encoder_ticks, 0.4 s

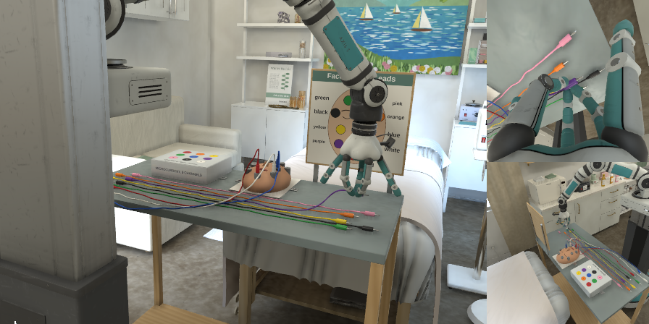R joints 46 63 76 3 41 133, 498 -446 85, 2 3 -100, -100 2 -2, 9, tips 0 -11 147, 97 -32 142, 7 11 146, -8 11 146, -95 -31 143. Torso joints 877. Base. Camera -589 -612 430, 88 40 -25, 41 -91 3
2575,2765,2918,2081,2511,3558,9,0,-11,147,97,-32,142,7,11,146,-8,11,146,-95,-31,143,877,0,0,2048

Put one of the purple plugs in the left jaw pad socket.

2504,2616,3103,2176,2493,3591,0,0,-2,141,100,-33,140,3,4,142,-3,3,141,-94,-31,143,877,0,0,2048
